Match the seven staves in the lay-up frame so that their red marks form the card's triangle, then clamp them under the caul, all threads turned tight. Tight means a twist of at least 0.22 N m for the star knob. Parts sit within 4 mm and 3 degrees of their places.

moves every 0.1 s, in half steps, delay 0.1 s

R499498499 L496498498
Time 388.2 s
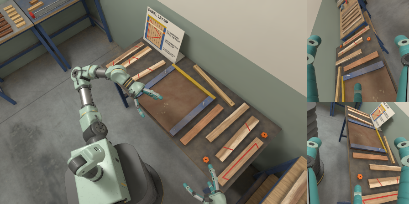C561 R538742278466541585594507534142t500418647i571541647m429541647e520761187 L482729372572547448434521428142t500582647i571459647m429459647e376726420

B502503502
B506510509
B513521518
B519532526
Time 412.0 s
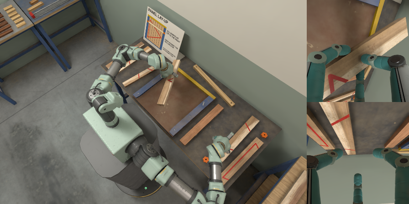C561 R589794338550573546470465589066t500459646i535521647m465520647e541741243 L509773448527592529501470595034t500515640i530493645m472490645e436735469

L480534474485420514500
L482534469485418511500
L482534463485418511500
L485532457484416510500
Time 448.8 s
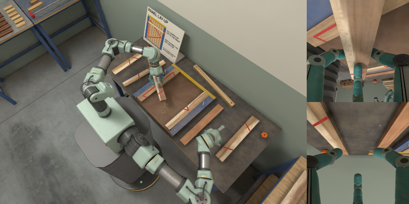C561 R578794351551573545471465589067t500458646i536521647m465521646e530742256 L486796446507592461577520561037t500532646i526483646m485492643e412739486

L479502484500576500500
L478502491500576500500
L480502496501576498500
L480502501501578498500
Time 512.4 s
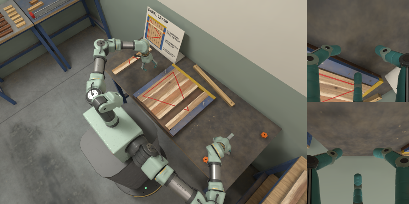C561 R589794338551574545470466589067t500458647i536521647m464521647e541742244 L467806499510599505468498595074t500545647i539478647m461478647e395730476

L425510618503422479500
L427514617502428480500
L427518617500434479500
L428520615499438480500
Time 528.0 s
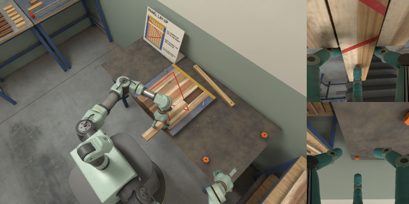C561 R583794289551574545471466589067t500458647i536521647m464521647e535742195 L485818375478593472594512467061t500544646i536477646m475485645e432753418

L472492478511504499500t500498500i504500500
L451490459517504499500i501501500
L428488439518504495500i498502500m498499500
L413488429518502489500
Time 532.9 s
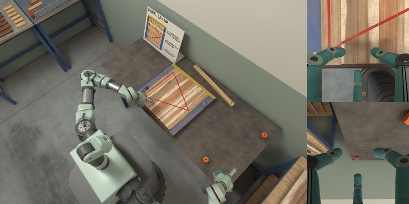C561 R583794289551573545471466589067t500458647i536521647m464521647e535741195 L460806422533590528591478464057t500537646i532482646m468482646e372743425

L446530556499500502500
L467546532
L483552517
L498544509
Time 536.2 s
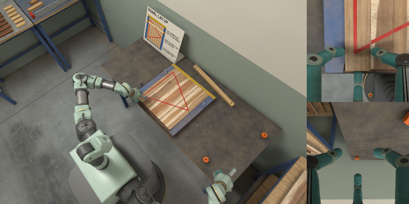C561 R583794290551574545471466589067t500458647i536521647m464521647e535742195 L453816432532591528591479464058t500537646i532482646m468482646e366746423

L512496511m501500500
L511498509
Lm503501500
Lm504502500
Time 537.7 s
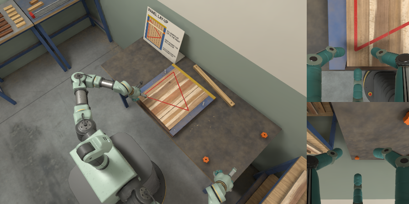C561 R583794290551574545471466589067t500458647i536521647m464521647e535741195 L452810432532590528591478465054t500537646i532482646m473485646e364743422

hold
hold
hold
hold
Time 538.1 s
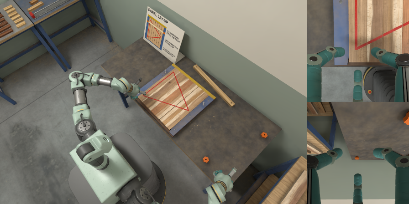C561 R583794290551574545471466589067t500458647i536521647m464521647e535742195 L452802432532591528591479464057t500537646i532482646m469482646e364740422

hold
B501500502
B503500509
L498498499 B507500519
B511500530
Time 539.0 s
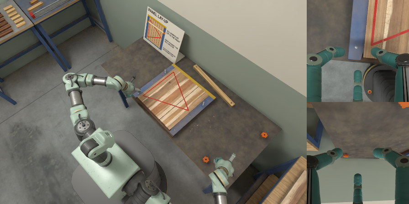C561 R586794316544574552459466584067t500458647i536521647m464521647e555742220 L438802439528591532595479477057t500537646i532482646m469482646e349740417

B526501572
B528501577
B529501582
B530501585
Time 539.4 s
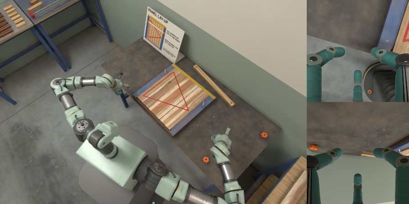C561 R585794357532574560442466574067t500458647i536521647m464521647e574742258 L414801446521591537598479497057t500537646i532482646m469482646e331740406

B531502586
B531502585
B530501583
B529501581
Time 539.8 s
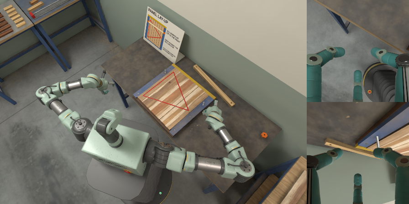C561 R574795398519574565428466560067t500458647i536521647m464521647e584742293 L388802449512591541596479518057t500537646i532482646m469482646e318740394

B527501577
B525501571
B523500564
B521500556
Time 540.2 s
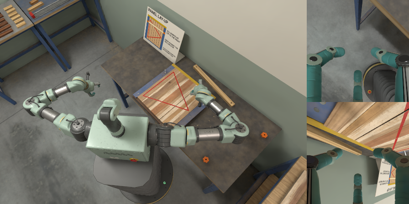C561 R552794440503574568415466541067t500458647i536521647m464521647e587741345 L359802445502591542589479541057t500537646i532482646m469482646e304740372

B517500548
B514500538
B510500528
B506500517
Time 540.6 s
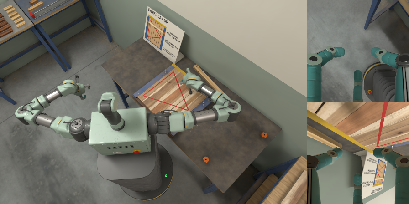C561 R536794460494574567411466529067t500458647i536521647m464521647e584741367 L345802440497591542583478552057t500537646i532482646m469482646e299740362

hold
hold
hold
hold
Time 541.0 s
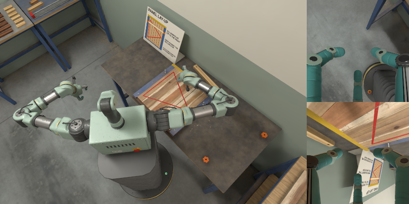C561 R534794463493574567410466528067t500458647i536521647m464521647e583741370 L342802439496591542582478554057t500537646i532482646m469482646e299740361

hold
hold
hold
hold
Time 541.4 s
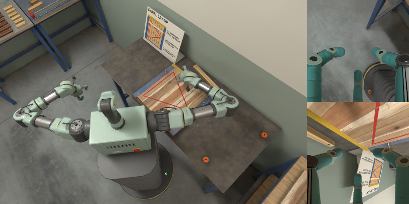C561 R534794463493574567410466528067t500458647i536521647m464521647e583742370 L343802439496591542582479554057t500537646i532482646m469482646e299740361

R506498497498498498500t500501500i499499500m501500500 L498496498500496498500
R539510496486482484500 L494496497503474486500
R579520496471466471500 L490494499509448473500
R609522495458450459500 L484492500512426463500
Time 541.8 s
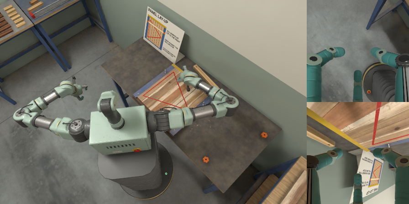C561 R535795463493575566409468526066t500459647i536521647m464521647e583741370 L342801439496590542580477556057t500537646i532482646m469482646e299740361

R623518493452440459500 L484490500515416457500
R626510491450434461500 L482490500513412455500
R626504491449432467500 L482492498513412453500
R621502493449430471500 L482492500513414453500
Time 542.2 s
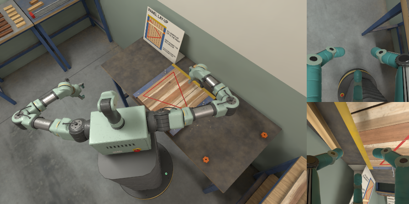C561 R553799462495589545400493504066t500459647i535520647m465521647e583740370 L340800439496588547544459580057t500537646i532482646m469482646e298740357

R619506492450432477500 L482492500513414453500
R611524492456438481500 L482490500513414451500
R604542491461446486500 L482490500515414449500
R598562490467456489500 L482492498516416447500
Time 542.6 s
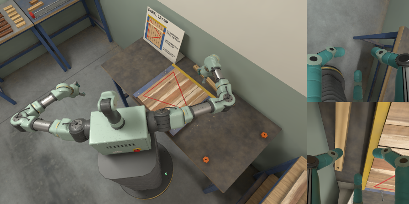C561 R573801460497598518405503469066t500459647i535520647m465521647e580745379 L337799440496586551492449586057t500537646i532482646m469482646e297740354

R589570491473464491500 L480492498516416447500
R563554493483476494500 L480490498514418445500
R535532496 L482490500514418445500
L480490500514418443500
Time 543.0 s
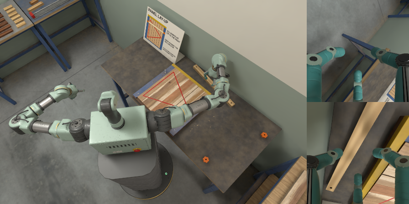C561 R588811459499600501415499448066t500459647i535520647m465521647e574752389 L334798440495583556437454563057t500537646i532482646m469482646e296740349

L480492500514418443500
R500498496 L480492498514420441500
L482492500516422441500
L480490500516424441500
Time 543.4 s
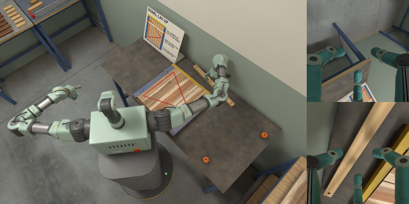C561 R589812459499600500415500447066t500459647i535520647m465521647e574752389 L332797441495580560409472530057t500537646i532482646m469482646e296740347

L480490500516426443500
L478490500514428443500
L478490500514430443500
L476488501514434443500
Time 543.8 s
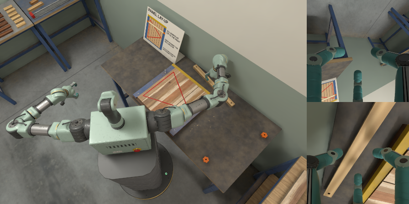C561 R589812459500600500415500447066t500459647i535520647m465521647e574752389 L329796441494577564401501489057t500537646i532482646m469482646e296739344

L478490502514438447500
L482492500510456461500
L490494499
hold
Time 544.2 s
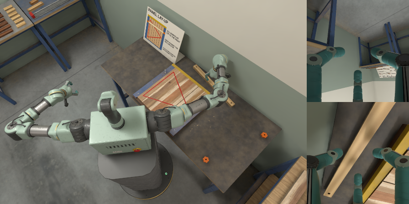C561 R589812459500600500415500447066t500459647i535520647m465521647e574752389 L325794442493574567414530458057t500537646i532482646m469482646e296738341

hold
hold
hold
R498520498
R498542498498498500500
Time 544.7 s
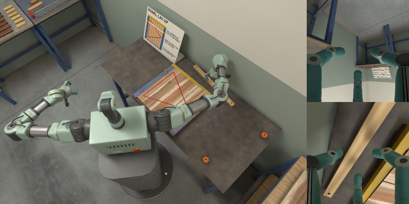C561 R589812459500600500415500447066t500459647i535520647m465521647e574752389 L325794442493573568417534455057t500537646i532482646m469482646e296738340

R498554498
R500552498
R500544498
R500536498
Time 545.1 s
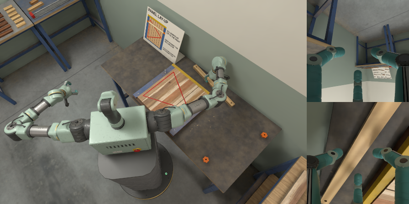C561 R589819459500600499416499446066t500459647i535520647m465521647e573755390 L325794442493573568417534455057t500537646i532482646m469482646e296738340

R498524498
hold
hold
hold
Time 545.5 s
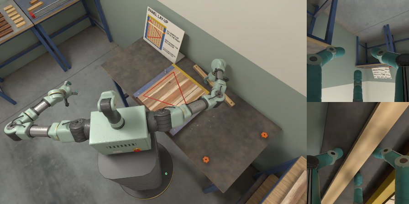C561 R589824459500600499416499446066t500459647i535520647m465521647e572757391 L325794442493573568417534455057t500537646i532482646m469482646e296738340

hold
Rt500509500i492496500m507495500
Rt500512500i489494500m511494500
Rt500512500i489494500m511494500
Rt500513500i489493500m511494500
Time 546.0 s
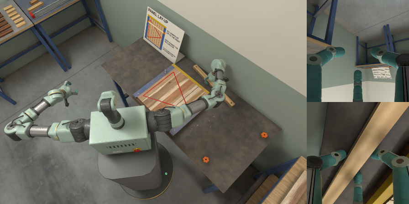C561 R589825459500600499416499446046t500469647i526515647m473516647e572757391 L325794442493573568417534455057t500537646i532482646m469482646e296738340

Rt500500499i489493500m511493500
Rt500504498i497497498m503497498
Rt500508496i494494495m505495496
Rt500515495i493493494m507493495
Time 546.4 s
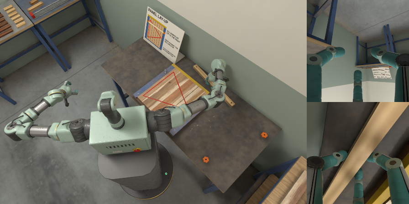C561 R589825459500600499416499446037t500469647i520513646m480513646e572757391 L325794442493573568417534455057t500537646i532482646m469482646e296738340

Rt500515495i492492495m507493496
Rt500515495i494491496m507492496
Rt500513496i495491497m505491497
Ri496490497m504491497
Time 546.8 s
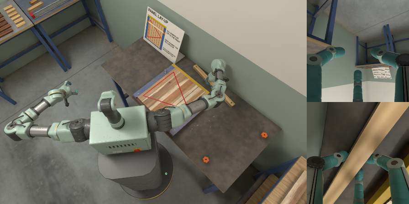C561 R589825459500600499416499446033t500470647i518513645m482513645e572757391 L325794442493573568417534455057t500537646i532482646m469482646e296738340

R498492498
R500484498
R500466498t500514495i497490497m503491497
R500442498i492493496m508493496
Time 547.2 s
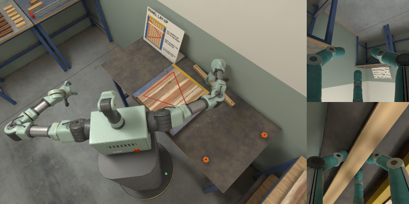C561 R589824459500600499416499446033t500470647i518512645m482513645e572757391 L325794442493573568417534455057t500537646i532482646m469482646e296738340

R495422493
R485410486
R472410475
R456420459
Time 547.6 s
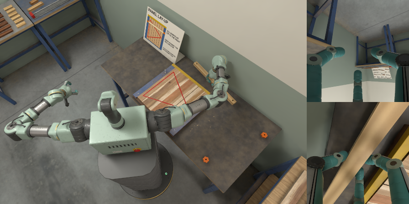C561 R588813458500600499416500446030t500470647i515513644m485513644e574753389 L325794442493573568417534455057t500537646i532482646m469482646e296738340

R443428448
R434436439500500500500
R441448446
R460468462
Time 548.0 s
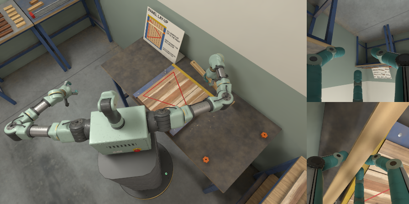C561 R579802451501600500416500446030t500470647i515513644m485513644e579746381 L325794442493573568417534455057t500537646i532482646m469482646e296738340

R480484480
hold
hold
hold
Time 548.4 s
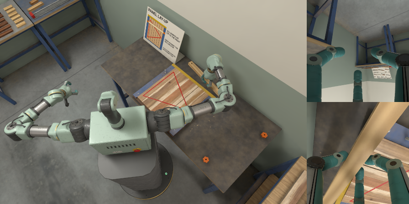C561 R576800447500600500416500446030t500470647i515513644m485513644e581743377 L325794442493573568417534455057t500537646i532482646m469482646e296738341

hold
R456494499500496498500
R413496503502492498500
R373496505502486498500
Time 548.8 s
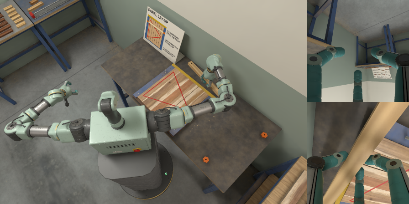C561 R571800448501600500417500445030t500470647i515513644m485513644e581743378 L325794442493573568417534455057t500537646i532482646m469482646e296738340

R361498506502486498500
R357496505502484498500
R357498505502486498500
R365498504502486498500
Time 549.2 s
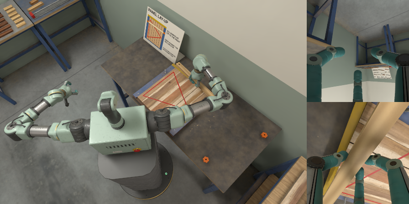C561 R552800449502600501421502439030t500470647i515513644m486513644e579746382 L324794442493573568417534455057t500537646i532482646m469482646e296738341

R379504503500488498500
R407510502
R434516501
R464514500
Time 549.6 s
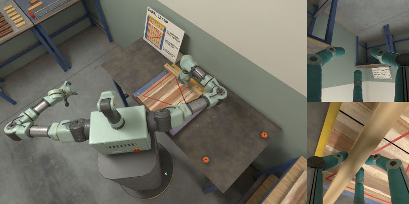C561 R534801450503600501424503435030t500470647i515513644m486513644e574750391 L324794442493573568417534455057t500537646i532482646m469482646e296738340

R482508498
hold
hold
hold
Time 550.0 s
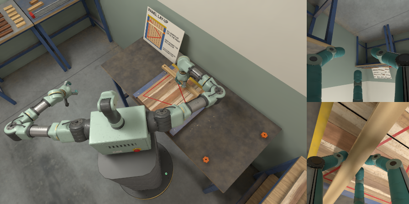C561 R531803450503600501425503434030t500470647i515513644m486513644e572752394 L324794442493573568417534455057t500537646i532482646m469482646e296738340

hold
hold
hold
R502496498
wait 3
R500500498502500498500
R500506496
R500510496
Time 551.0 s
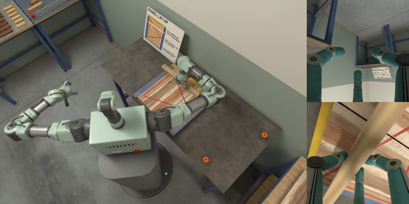C561 R531803450503600502425503434030t500470647i515513644m486513644e572752393 L324794442493573568417534455057t500537646i532482646m469482646e296738340

R500512496502498498500
R500512496
R500512496
R500512498
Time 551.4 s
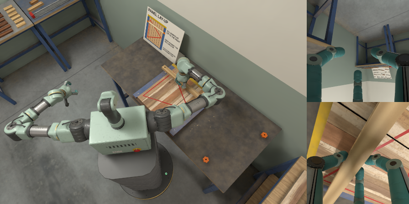C561 R531806450504600502425504434030t500470647i515513644m486513644e572753393 L324794442493573568417534455057t500537646i532482646m469482646e296738340

R500512498
R500508498
hold
hold
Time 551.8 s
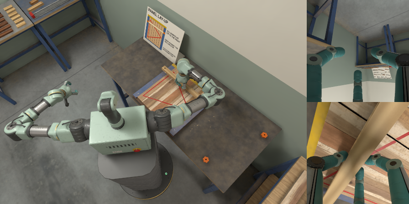C561 R531808450504600502425505434030t500470647i514513644m486513644e572754393 L324794442493573568417534455057t500537646i532482646m469482646e296738340

hold
hold
R500510498500502500500
R498522498
R498534498
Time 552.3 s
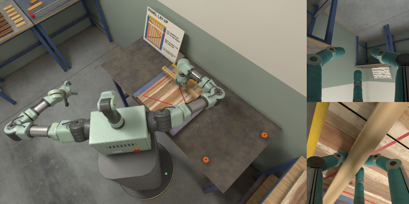C561 R531809450504600502425504434030t500470647i515513644m486513644e572754393 L324794442494573568417534455057t500537646i532482646m469482646e296738340

R500534498
R500530498
R500522498500500500500
R500512498
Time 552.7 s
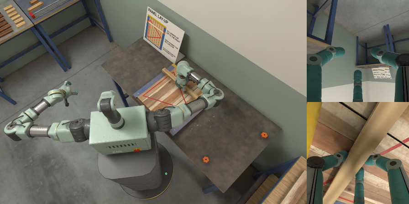C561 R531814450504600502425504434030t500470647i514513644m486513644e571757392 L324794442493573568417534455057t500537646i532482646m469482646e296738340

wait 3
R500500498t500507498i498496499m502496499
Rt500499500i500500501m501500500
Rt500498500i501501500m499501500
R500500498502500498500t500497500i503501500m497501500
Rt500497500i504501500m496501500
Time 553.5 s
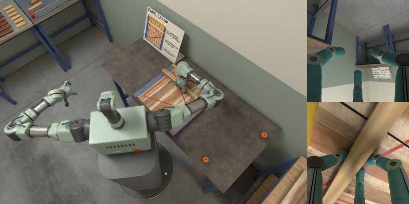C561 R531816450504600502425504434032t500468647i515514644m486514644e571758392 L324794442494573568417534455057t500537646i532482646m469482646e296738340

R500498498t500493500i512505501m487505501
R502488498502500498500t500495500i513504502m486504502
R502474498t500498500i512503502m488503502
R500452498m492501502
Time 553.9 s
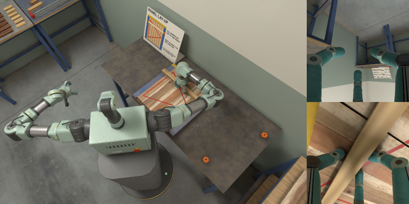C561 R531815450505600503425506434053t500462647i527518646m472518646e571758392 L324794442494573568417534455057t500537646i532482646m469482646e296738340

R500430498i504501501
R500414498
R500408498
R500430498i501500500
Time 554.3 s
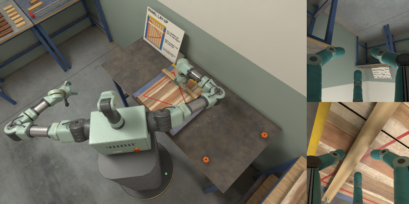C561 R531805450505600504425506434057t500463647i531519647m469518647e572754393 L324794442493573568417534455057t500537646i532482646m469482646e296738340

hold
hold
hold
hold
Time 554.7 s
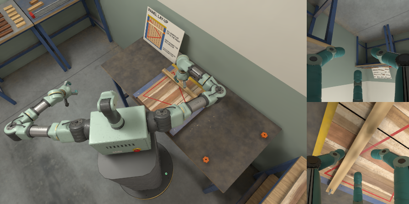C561 R531799450505600504425506434058t500463647i532519647m469518647e572749394 L324794442493573568417534455057t500537646i532482646m469482646e296738340

hold
B497497496
B488490484
B475480468
B463472454
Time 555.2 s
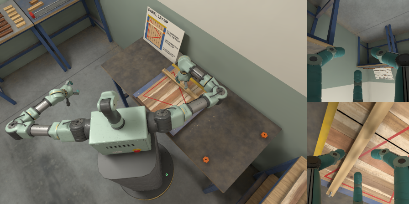C561 R535799446506600503423506436058t500463647i532519647m468518647e575749390 L329796443496574568416534457057t500537646i532482646m469482646e297738341

B457467447
B457467447
L498498498500498500500 B463471455
B474480468
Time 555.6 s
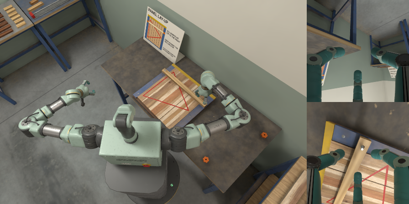C561 R568799412505600503414506449058t500463647i532519647m468518647e596749355 L363793440505573568411534470057t500537646i532482646m469482646e313737346

B488490484
B492492487
B486483477
B475470460
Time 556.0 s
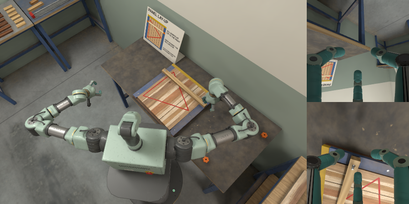C561 R576798401507600501411507454058t500463647i532519647m468518647e605750335 L374797442510574567409535475057t500537646i532482646m469482646e324738349

B468461449
B464458445
B466461449
B474470460
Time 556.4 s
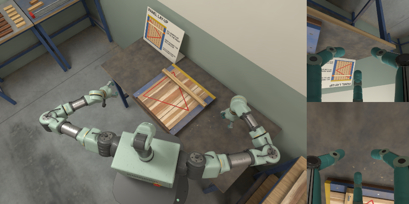C561 R607799362505600502405506468058t500463647i532519647m468518647e622749296 L413792433519573566406533490057t500537646i532482646m469482646e345738352

B486483477
hold
hold
hold
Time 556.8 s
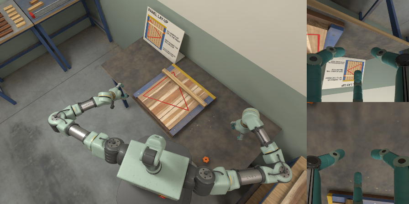C561 R610798354506600501404506472058t500463647i532519647m468518647e625750287 L419794433522573564406534493057t500537646i532482646m469482646e352738353

hold
hold
hold
hold
